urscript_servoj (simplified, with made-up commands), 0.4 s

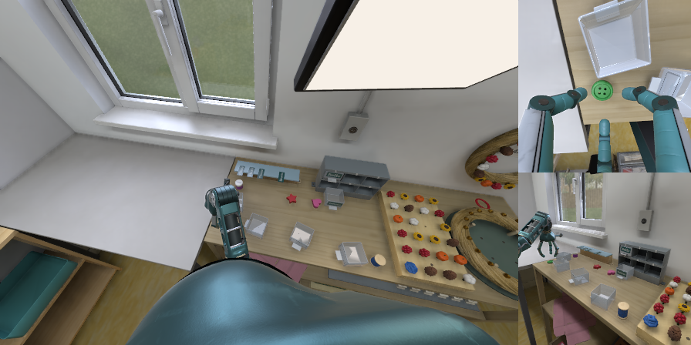R joints 4 8 115 18 -88 156, 462 7 63, -1 -1 -100, -91 -42 1, 61, tips 0 -39 153, 34 19 153, -34 20 153. Torso joints 676. Base. Camera 101 -25 765, 59 -21 -78, -33 -94 0
servoj([0.0682, 0.1459, 2.0150, 0.3093, -1.5399, 2.7298])
rq_move(149)
set_thumb([0.000, -0.039, 0.153])
set_index([0.034, 0.019, 0.153])
set_middle([-0.034, 0.020, 0.153])
set_torso([0.676])
set_base([0.000, 0.000, 0.0000])

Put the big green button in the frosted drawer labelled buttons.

servoj([0.0634, 0.1355, 1.9973, 0.3097, -1.5074, 2.7241])
set_base([0.000, 0.000, 0.0002])
